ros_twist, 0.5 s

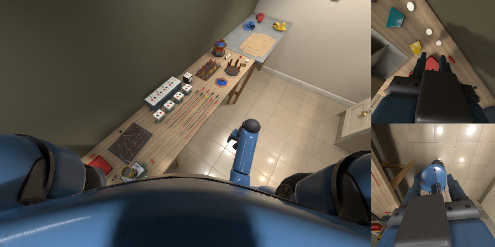R 380 -292 168, 0 0 -100, -43 -90 0, 69. L 199 729 108, 0 11 -99, 100 4 0, 35. Base. Camera 96 3 910, 48 2 -87, 5 -100 0

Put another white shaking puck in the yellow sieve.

right_twist: {linear: {x: 0.000, y: 0.000, z: 0.000}, angular: {x: 0.00, y: 0.00, z: 0.00}}
right_gripper: {position: 0.069}
left_twist: {linear: {x: -0.010, y: 0.020, z: -0.030}, angular: {x: 0.05, y: 0.00, z: 0.02}}
left_gripper: {position: 0.035}
cmd_vel: {linear: {x: 0.000, y: 0.000}, angular: {z: 0.000}}
